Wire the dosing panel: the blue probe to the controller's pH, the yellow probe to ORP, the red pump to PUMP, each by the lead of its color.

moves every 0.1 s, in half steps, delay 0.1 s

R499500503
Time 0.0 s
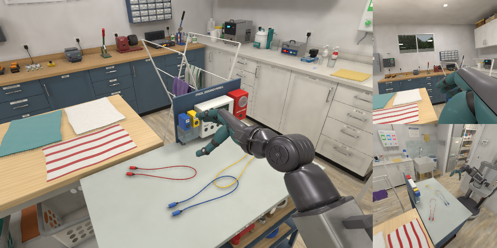C531 R503578368423556531505457590093t515490622i521603619m504605623r487605619l472601598e549578309

R499498503
R501490502e500490500
R501476502e500476500
R499466503e499464498
R499458503e498458501
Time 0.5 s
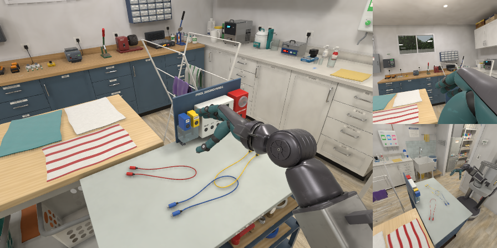C531 R503574368423556531505457590093t515490622i521603619m504605623r487605619l472601598e550575309

R499448503e500448500
R501452502e500452500
R501456502e500456500
R499454503e500454500
R499456503e500456500
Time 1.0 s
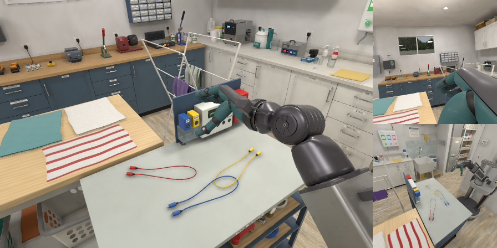C531 R503561368423556531505457590093t515490622i521603619m504605623r487605619l472601598e549562309

R499464503e500464500
R501474502e500472500
R501470502e502468499
R499458503e500458500
R499456503e498456501
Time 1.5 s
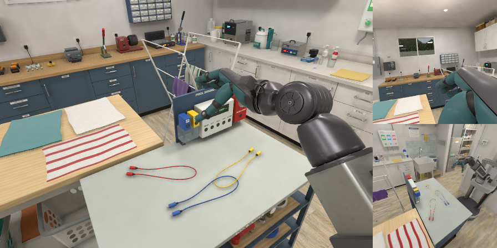C531 R503551368423556531505457590093t515490622i521603619m504605623r487605619l472601598e550552309

R499456503e499458503
R499458503e503456501
R501458502e500458500
R501458502e500458500
R499460503e500458500
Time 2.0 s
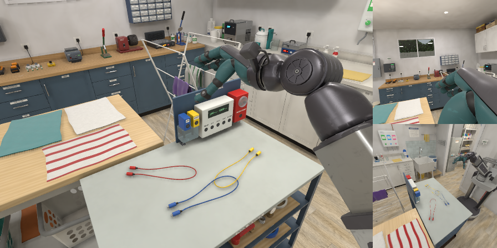C531 R503539368423556531505457590093t515490622i521603619m504605623r487605619l472601598e549540309

R499466503e500464500
R499478503e500476500
R501490504
hold
hold
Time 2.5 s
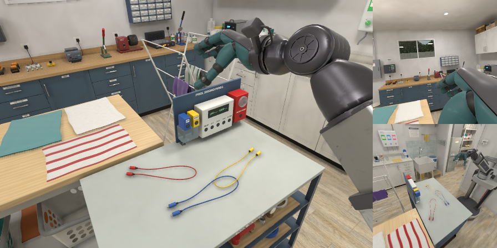C531 R503532368423556531505457590093t515490622i521603619m504605623r487605619l472601598e549532309

hold
hold
R501500502 B501499500
B504495500
B509488500
B516479500
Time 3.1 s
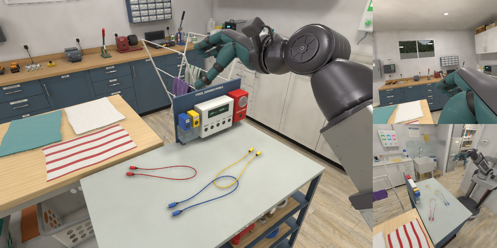C531 R503532369423556531505457590093t515490622i521603619m504605623r487605619l472601598e550532310

B521472500
B526466501
B531459501
B535454500
B538451500
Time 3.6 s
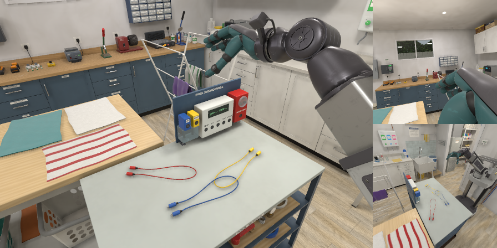C531 R511532388423556531505457590093t515490622i521603619m504605623r487605619l472601598e558532329

B540448501
B541446501
B541446501
B540447501
B539449501
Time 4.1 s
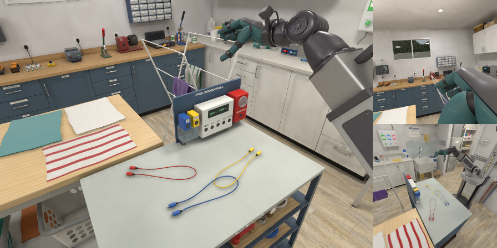C531 R525532421423556531505457590093t515490622i521603619m504605623r487605619l472601598e571532362

B537452500
B533457500
B528463501
B524469501
B519476500
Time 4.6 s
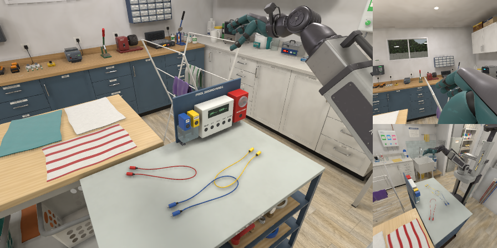C531 R537533450423556530505457590093t515490622i521603619m504605623r487605619l472601598e583532390

B512484500
B506492500
hold
hold
hold
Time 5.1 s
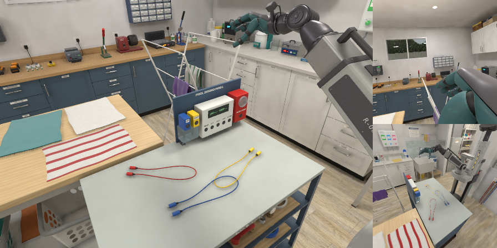C531 R540532459423556530504457590093t515490622i521603619m504605623r487605619l472601598e587532399

hold
hold
Rm500499500
Ri498500500m500485501r500493502l500498501
Ri496500500m500461494r500464501l501481507
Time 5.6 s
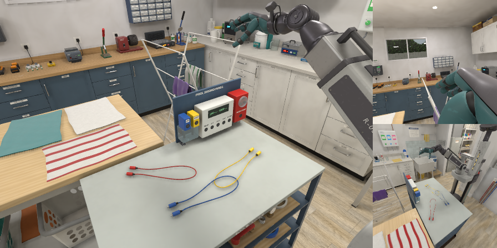C531 R540532458423556530505457590093t515490622i521603619m504604623r487605620l472601598e587532399

Ri495500500m501442477r501442485l504457503
Rm502449466r503439464l509440482
Rm502471471r504462462l509452467
Rr503484472
Rm501497493r501496491l502495487
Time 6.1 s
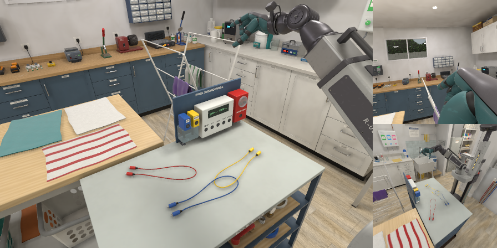C531 R540532458423556531505457590066t515490622i516603619m506538591r491533587l480536581e587532399

Rm500499497r500499494l502498494
R496508498t500504500i499497501
R491522489497498499500t500508500i499494502
R484538479496496498500t500510500i499491503
R478552471495496496500t500510499i500490502
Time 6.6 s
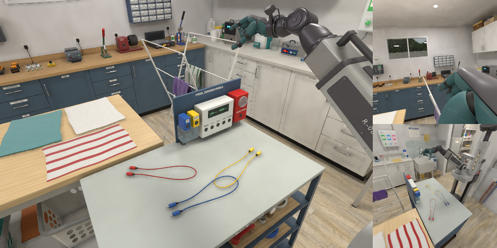C531 R538536456423557529503458591057t515496622i515599620m506537587r491532579l482532571e586534398

R473564463492496496500t500510496i500490497
R468574456492496496500t500511489i500490491
R460578457493496493500t500510487i500490486
R451578465492496491500t501510489i501490487
R443578473489494491500t501509493i502490492
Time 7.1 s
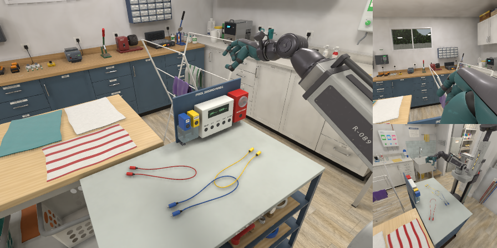C531 R529555445425562523498464593031t515513611i515582611m506537587r491532579l482532571e581546389

R438578476489494491500t502510495i502490497
R438578476491494489500t501510497i501491499
R439578473491494489500t501509498
R442578471491494489500t500503499i500495499
R446578469492492488500
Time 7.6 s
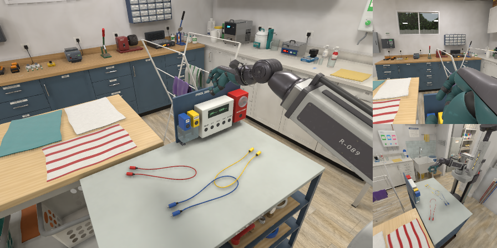C531 R512577437430570513491472596011t517527604i517569605m506536587r491532579l482532571e568559386

R448578465492492488500t500501500i500498500
R451580463492494488500
R454580459492494488500t500500499i500497499
R455580458494492487500t500504498i501493497m500499497r500499496l501500497
R459580456494492487500t500499500i500499500m500500501r500500499l501500500
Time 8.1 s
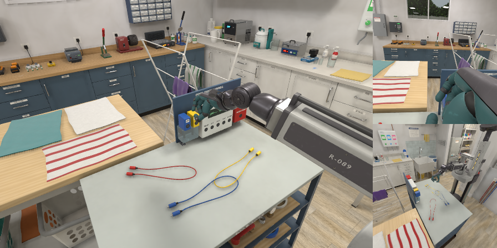C531 R498599426437578504482480596008t517528603i518565605m506536586r491532579l482532570e556572380

R462580453494492487500t500500501i499502501m500500501l500500501
R465580451494492487500t500499501r500500501
R467580450494492487500i500502501
R470580448497490488500i500501500
R472578444497490488500
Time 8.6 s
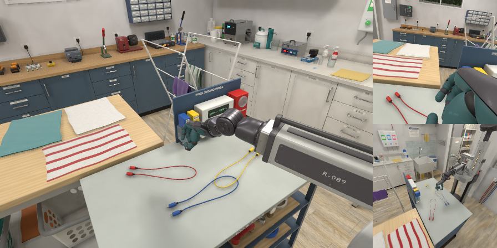C531 R488622411447585496473487595007t517529604i518566605m506536587r491531578l481532570e546585373

R477578443496492486500
R481580443496492486500
R485582441497490488500
R490580442497490488500
R495578446496492486500
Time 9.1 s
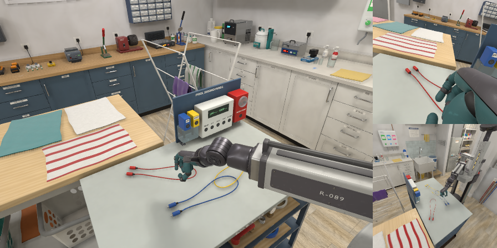C531 R482645394458590490464493593007t517529604i518566605m506536587r491531578l481532570e539599363

R501572451496492486500
R511560462495494489500
R517544472496496491500
R513526484
R507510496498498497500
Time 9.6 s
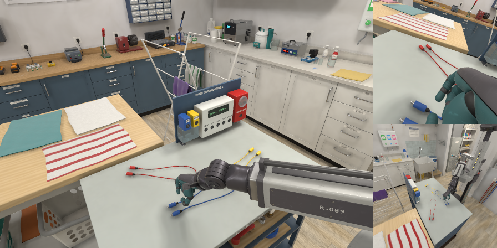C531 R485661383468593485459500591007t517529604i518566605m506536587r491531578l481532570e537610355

hold
hold
hold
hold
R498502501
R492514491
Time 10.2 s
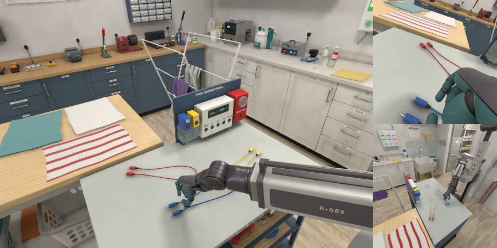C531 R485662382469594484458501591007t517529604i518566605m506536587r491531578l481532570e537611355

R486526483499502503500
R486530483
R488530486
R492528491
R494528494
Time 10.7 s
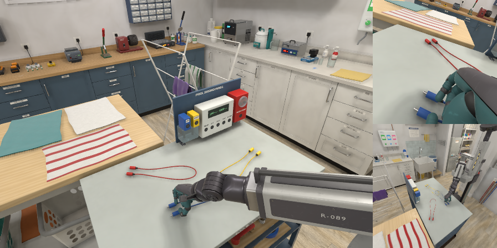C531 R481669378467593485459501591007t517529604i518566605m506536587r491531578l481532570e535616351

R499530498
R501528502
R501518502
R499508503
R499504503
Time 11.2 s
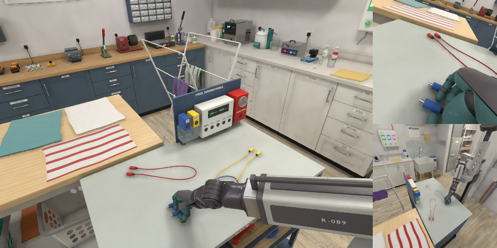C531 R481676377467593485459501591007t517529604i518566605m506536587r491531578l481532570e534622351

R501504502
R501504502
Rt500502500i500499500
Rt500505500i500496500
hold
R501504502i500496500
